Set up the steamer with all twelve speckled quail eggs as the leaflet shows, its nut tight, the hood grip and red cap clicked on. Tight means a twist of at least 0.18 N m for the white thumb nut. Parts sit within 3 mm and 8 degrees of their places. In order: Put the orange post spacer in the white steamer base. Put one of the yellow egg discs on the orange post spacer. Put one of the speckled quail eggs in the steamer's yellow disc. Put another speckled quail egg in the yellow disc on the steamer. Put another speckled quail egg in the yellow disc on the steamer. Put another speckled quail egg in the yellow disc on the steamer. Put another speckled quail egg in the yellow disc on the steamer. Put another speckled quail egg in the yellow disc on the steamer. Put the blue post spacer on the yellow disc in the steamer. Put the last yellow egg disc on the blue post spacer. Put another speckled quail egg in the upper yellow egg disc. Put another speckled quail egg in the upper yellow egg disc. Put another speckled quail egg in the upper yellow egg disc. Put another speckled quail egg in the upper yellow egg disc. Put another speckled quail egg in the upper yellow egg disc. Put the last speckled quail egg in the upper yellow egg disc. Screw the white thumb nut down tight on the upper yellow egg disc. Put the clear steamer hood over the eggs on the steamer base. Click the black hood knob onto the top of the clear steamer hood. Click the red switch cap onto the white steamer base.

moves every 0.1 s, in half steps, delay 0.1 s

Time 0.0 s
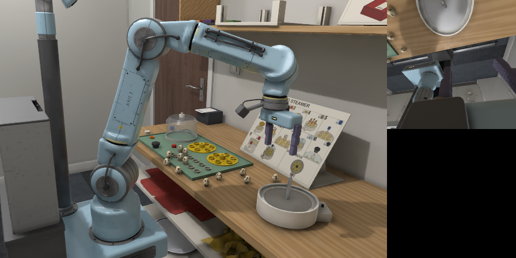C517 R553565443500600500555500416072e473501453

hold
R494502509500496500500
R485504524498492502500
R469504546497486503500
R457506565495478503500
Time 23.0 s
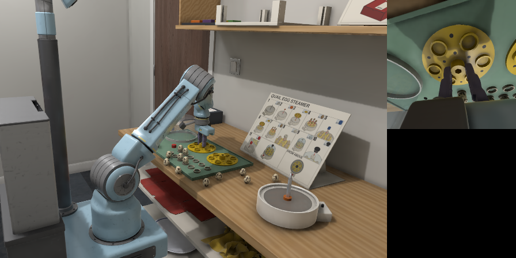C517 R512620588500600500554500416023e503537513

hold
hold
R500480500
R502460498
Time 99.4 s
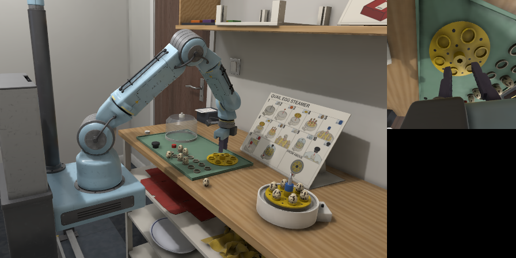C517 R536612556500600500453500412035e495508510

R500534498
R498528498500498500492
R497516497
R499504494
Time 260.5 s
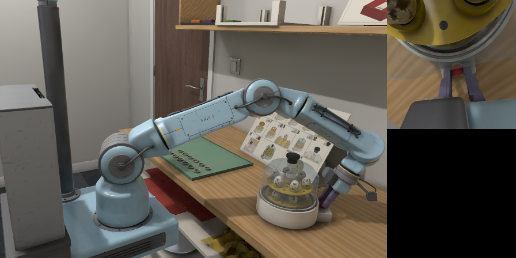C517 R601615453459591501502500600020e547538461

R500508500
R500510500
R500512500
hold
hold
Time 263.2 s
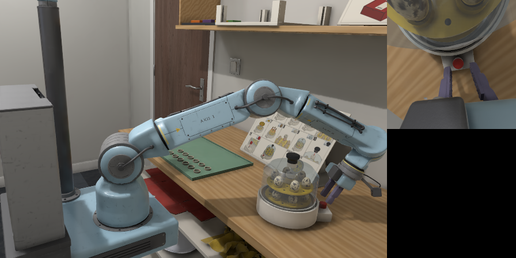C517 R603609452459591501503500600032e547538459

R518416500500500500527
R514418499
R512426499500500500511
R508448498
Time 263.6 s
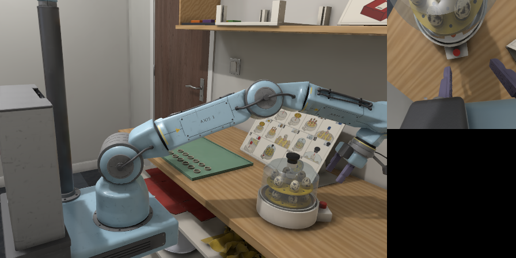C517 R608591452459591501503500600066e547538456

R504468499
R502486500
hold
hold
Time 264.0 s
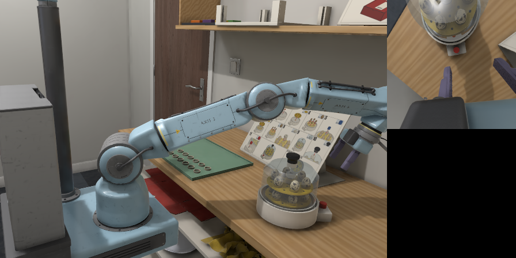C517 R609583452459591501503500600072e548540454

R500500500
hold
hold
hold
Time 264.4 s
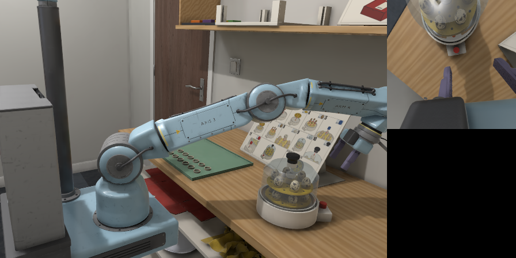C517 R609583452459591501503500600072e548540454

hold
hold
hold
hold
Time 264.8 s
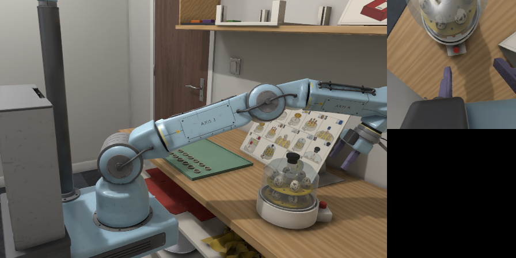C517 R609583452459591501503500600072e548540454

done
